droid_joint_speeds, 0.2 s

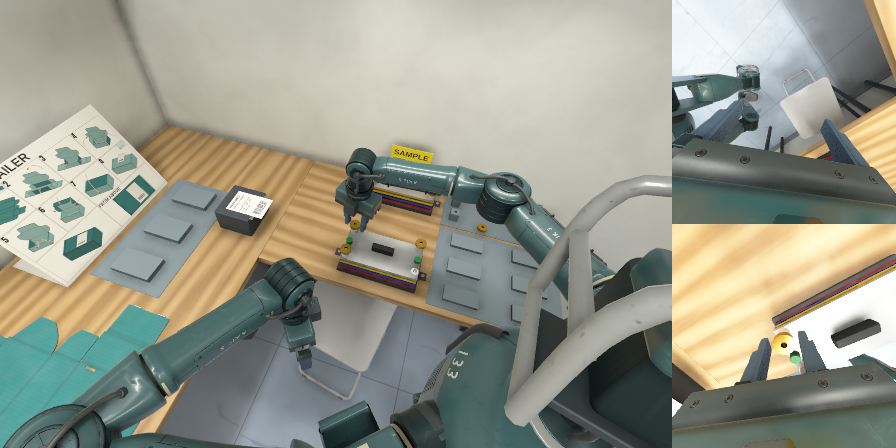R joints 91 5 -96 54 -86 86 -75, 575 -28 947, 0 0 -100, -84 -55 0, 38. L joints 118 62 -112 135 -79 83 -26, 320 221 998, 0 0 -100, 100 -10 0, 110. Torso joints 396. Base. Camera 66 263 1654, 58 -26 -77, -39 -92 2

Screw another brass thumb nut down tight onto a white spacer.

[-0.02, -0.03, 0.04, -0.08, -0.01, 0.05, -2.08, 0.65, 0.00, 0.00, 0.00, 0.00, 0.00, 0.00, 0.00, 0.00, 0.000, 0.000, 0.000, 0.00]
